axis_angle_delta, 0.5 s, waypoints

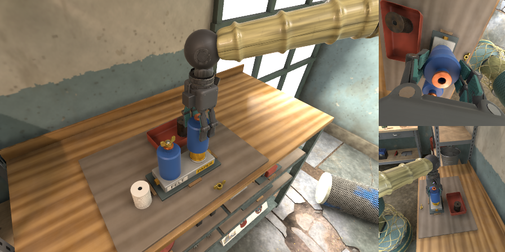R 675 75 184, -1 0 -100, -97 -26 1, 67. Camera 247 270 593, 71 -27 -65, -35 -94 1

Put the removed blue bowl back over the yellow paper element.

position: -0.1 0.0 -2.1; gripper: 6.1
